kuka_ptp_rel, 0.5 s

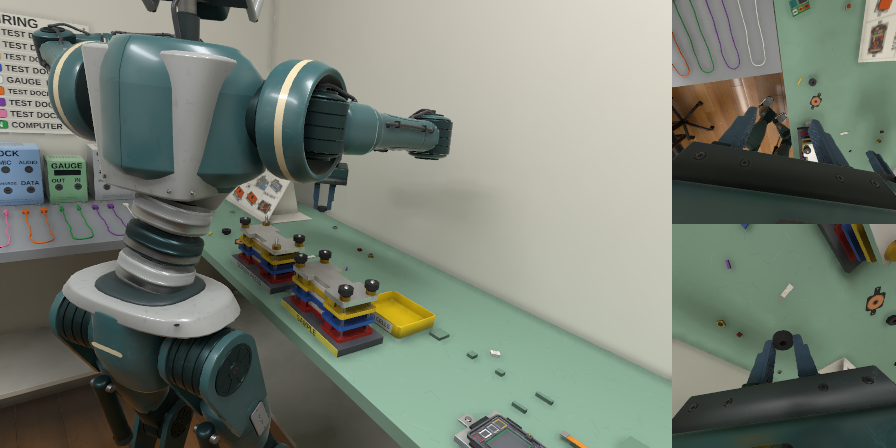R joints 87 26 -95 94 -102 74 -137, 508 -54 970, 20 11 -97, -46 89 0, 26. L joints 123 66 -108 112 107 -97 -96, 400 308 1128, 1 1 -100, 64 -77 0, 72. Torso joints 444. Base. Camera -552 -512 1269, 89 35 -29, 39 -91 11

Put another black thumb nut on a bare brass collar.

R: PTP_REL {A1 1.62, A2 -6.12, A3 0.17, A4 11.67, A5 0.48, A6 -1.54, A7 -5.77}
R: GRIP(0.0)
L: PTP_REL {A1 -0.04, A2 -0.01, A3 -0.02, A4 0.02, A5 -0.03, A6 0.05, A7 0.03}
